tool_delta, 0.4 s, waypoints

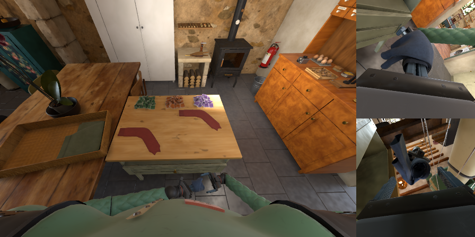R 204 1031 216, -90 -35 -25, 27 0 -96, 108. L 134 996 186, 90 36 25, 42 -54 -73, 4. Base. Head 0 50. Camera 1609, 0 77 64, 100 0 0

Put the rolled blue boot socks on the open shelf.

R501500510 L500500500500500500496 B500500500
